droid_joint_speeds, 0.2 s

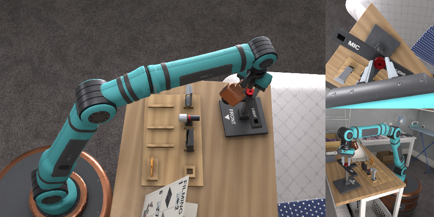R joints -9 23 66 0 91 142, 880 131 194, 0 0 -100, 73 -69 0, 31. Camera 502 -669 1482, 4 51 -86, 99 -11 -2

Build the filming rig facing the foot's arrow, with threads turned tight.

[0.00, 0.00, 0.00, 0.00, 0.00, 1.43, 1.00]
